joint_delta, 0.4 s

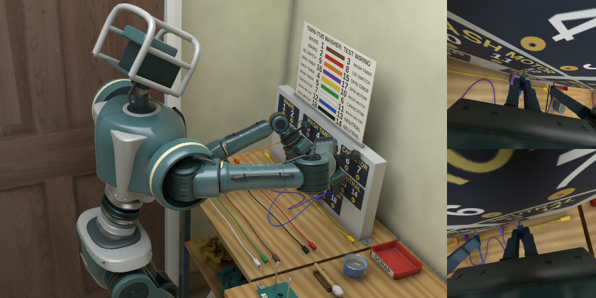R joints 97 32 -110 81 -98 54 -118, 621 -158 131, 42 11 -90, -11 -98 -17, 11. L joints 45 -13 -14 70 19 -79 24, 634 -35 130, 46 -48 -75, -9 -86 50, 11. Torso joints 394. Base. Camera -505 -1315 1149, 45 74 -49, 87 -49 5

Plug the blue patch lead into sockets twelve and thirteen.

R482472513424528498445489 L549495511407509541482489 B500500500
